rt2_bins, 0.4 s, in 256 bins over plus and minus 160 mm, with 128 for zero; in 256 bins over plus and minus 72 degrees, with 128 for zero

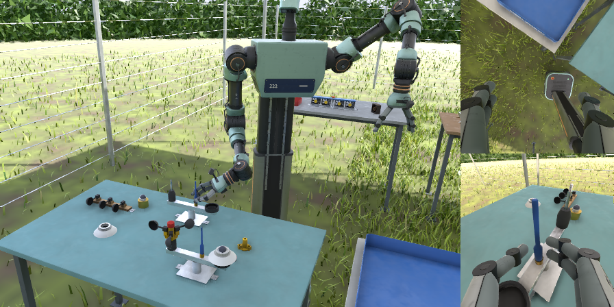R 309 -426 118, 8 -87 -49, -100 -9 0, 28, tips 0 -23 146, 12 22 146, -12 22 147. L 411 363 451, 0 0 -100, 0 -100 0, 126, tips 0 75 145, 12 -74 147, -12 -74 147. Base. Camera 1755 -443 885, -93 10 -36, 10 99 2

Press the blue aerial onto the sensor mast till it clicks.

0 129 127 128 161 129 82 199 128 128 128 128 128 128 128 128 128 128 128 128 128 128 128 0 128 128 128 128 128 128 128 128 128 128 128 128
